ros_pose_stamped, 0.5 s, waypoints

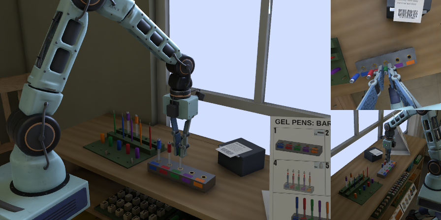R 432 -182 105, 1 0 -100, -7 -100 0, 12. Camera -509 -759 644, 78 52 -34, 56 -83 -1
pose: {position: {x: 0.4322, y: -0.1820, z: 0.1049}, orientation: {x: 0.999, y: -0.033, z: 0.003, w: 0.001}}
gripper: {position: 0.0119}

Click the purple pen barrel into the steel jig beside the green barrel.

pose: {position: {x: 0.4316, y: -0.1818, z: 0.1069}, orientation: {x: 0.999, y: -0.033, z: 0.000, w: 0.001}}
gripper: {position: 0.0231}
